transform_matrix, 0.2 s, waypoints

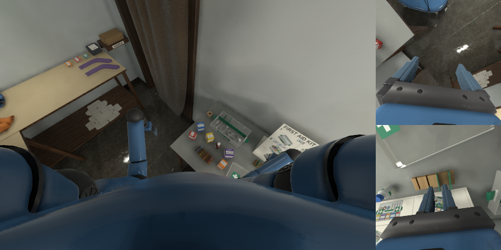R 228 -527 98, 0 0 -100, 72 70 0, 22. L 435 247 196, 4 1 -100, 0 100 1, 94. Base. Camera 94 -2 938, 47 -1 -88, -3 -100 0
right matrix: -0.699 0.715 -0.002 0.228 0.715 0.699 -0.003 -0.527 -0.001 -0.003 -1.000 0.098; gripper: 0.022
left matrix: -0.999 0.000 0.038 0.435 0.000 1.000 0.007 0.247 -0.038 0.007 -0.999 0.196; gripper: 0.094
base: 0.000 0.000 0.000

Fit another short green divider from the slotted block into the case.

right matrix: -0.698 0.716 0.000 0.228 0.716 0.698 -0.003 -0.527 -0.002 -0.002 -1.000 0.083
